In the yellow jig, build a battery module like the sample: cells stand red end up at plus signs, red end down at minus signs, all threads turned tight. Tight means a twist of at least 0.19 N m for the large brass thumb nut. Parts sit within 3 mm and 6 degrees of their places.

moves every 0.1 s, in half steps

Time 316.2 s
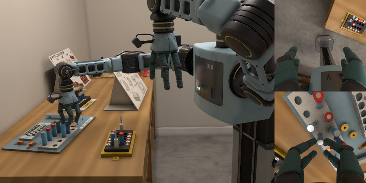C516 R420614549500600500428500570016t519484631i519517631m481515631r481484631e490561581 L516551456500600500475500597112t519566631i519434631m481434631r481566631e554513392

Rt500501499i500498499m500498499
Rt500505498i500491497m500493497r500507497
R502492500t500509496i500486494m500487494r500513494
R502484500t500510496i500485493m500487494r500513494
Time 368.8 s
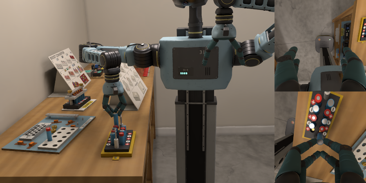C516 R470605536500600500402500478013t519485630i519514631m481506628r481494628e438550605 L575551514500600500402500521112t519566631i519434631m481434631r481566631e649513518

R502552502
R504538502
R504532502
R504522502
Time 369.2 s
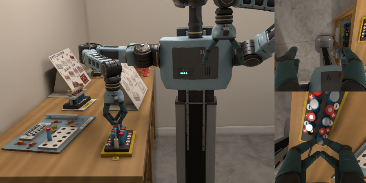C516 R470613536500600500402500478013t519485630i519514631m481506628r481494628e438551605 L575551514500600500402500521112t519566631i519434631m481434631r481566631e649513518

hold
hold
hold
R502498502t500507497i500488495m500494497r500506497
Rt500502499i500496498m500498499r500502499
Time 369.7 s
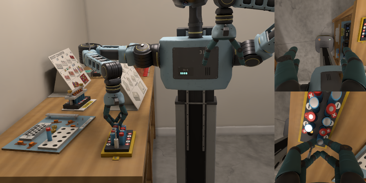C516 R470614536500600500402500478013t519485630i519515631m481506628r481494628e438551605 L575551514500600500402500521112t519566631i519434631m481434631r481566631e649513518

Rt500499500i500501500m500501500r500499500
R502494500t500497500i500503500m500503500r500497500
R502476502t500495500i500505500m500505500r500495500
R502452502t500490500i500509500m500513502r500487502e500502502
R502418502t500494500i500507500m500513502r500486502e500504502
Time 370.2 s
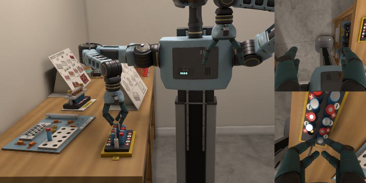C516 R470611536500600500402500478024t519479631i519520631m481512629r481488629e438551605 L575551514500600500402500521112t519566631i519434631m481434631r481566631e649513518

R498396502i500504500m500511502
R478408500r500493501
R452434499m500504501
R420462498
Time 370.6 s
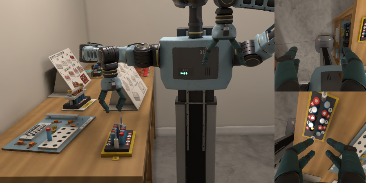C516 R468597536500600500402500478032t519476631i519524631m481523631r481477631e438551606 L575551514500600500402500521112t519566631i519434631m481434631r481566631e649513518

R392480499
R369494498500500500500
R358504497
R350514496
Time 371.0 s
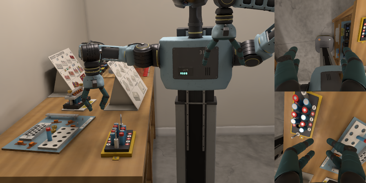C516 R449595535501600500402501478032t519476631i519524631m481524631r481477631e439549611 L575551514500600500402500521112t519566631i519434631m481434631r481566631e649513518

R348520496
R345528498
R345534498
R353542499
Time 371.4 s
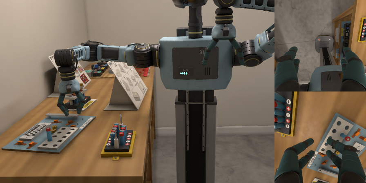C516 R424599534502600500402502478032t519476631i519524631m481524631r481477631e439549609 L575551514500600500402500521112t519566631i519434631m481434631r481566631e649513518

R363548498
R386550498
R410546498
R444532500
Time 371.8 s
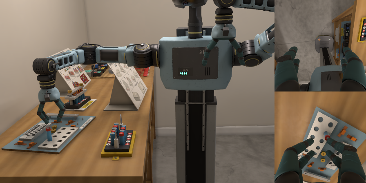C516 R404607534502600500402502478032t519476631i519524631m481524631r481477631e437552603 L575551514500600500402500521112t519566631i519434631m481434631r481566631e649513518

R472518501
hold
hold
hold
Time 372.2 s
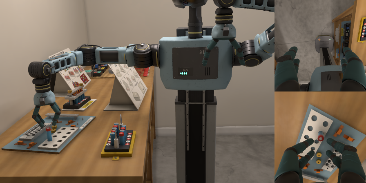C516 R401609534500600500402500478032t519476631i519524631m481524631r481477631e437552601 L575551514500600500402500521112t519566631i519434631m481434631r481566631e649513518

hold
R500518500t500511500i500489500m500489500r500510500
R500534500t500502500i500495499m500495499r500504499
R500534500t500502500i500497500m500496500r500503500
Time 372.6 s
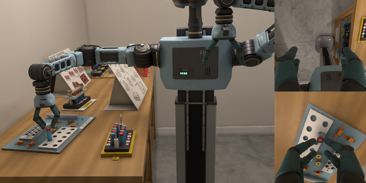C516 R400613533500600500402500478021t519481631i519518631m481518631r481482630e437553601 L575551514500600500402500521112t519566631i519434631m481434631r481566631e649513518

Rt500504500i500495500m500495500r500504500
Rt500504500i500496500m500496500r500503500
Rt500504500i500496500m500496500r500504500
Rt500501500m500498499r500501500
R502496502t500505498i500492497m500493497r500507498
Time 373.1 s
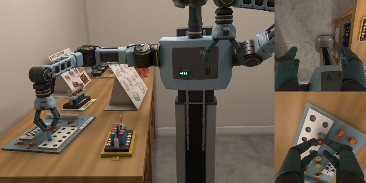C516 R400614533500600500402500478016t519484631i519516631m481514631r481485631e437553601 L575551514500600500402500521112t519566631i519434631m481434631r481566631e649513518

R502488502t500509496i500486494m500487494r500512495
R502474500t500510496i500484493m500486494r500513494
R502456500t500510497r500510496
R508442501i500484494
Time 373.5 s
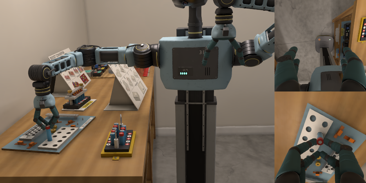C516 R400611533500600500402500478013t519485630i519514630m481505627r481493627e437553601 L575551514500600500402500521112t519566631i519434631m481434631r481566631e649513518

R530432503500496500500
R558426502500494500500
R594424504500490500500e505492533
R624424505500488500500
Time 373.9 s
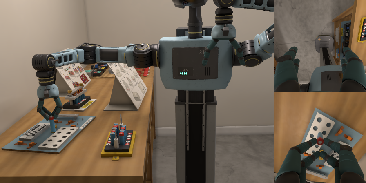C516 R407601533500600500403500475013t519485631i519514631m481505627r481493628e437551604 L575551514500600500402500521112t519566631i519434631m481434631r481566631e649513518

R648434506500486500500
R664446507500486500500
R672460506500484498500
R676472507502484498500
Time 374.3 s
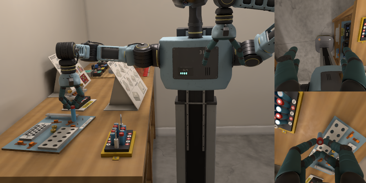C516 R431591534499600499405498468013t519485631i519514631m481505627r481493628e439550609 L575551514500600500402500521112t519566631i519434631m481434631r481566631e649513518

R676484507502482496500
R676494507502484496500
R668510506500484496500
R656526506500486498500
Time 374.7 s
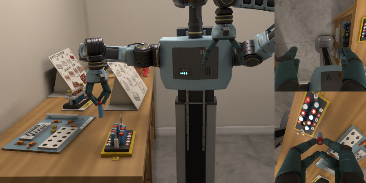C516 R458590534499600500409499459013t519485631i519514631m481505627r481493628e438550606 L575551514500600500402500521112t519566631i519434631m481434631r481566631e649513518

R634538506500488498500
R606542505500490496500
R570532503
R538518504500496496500
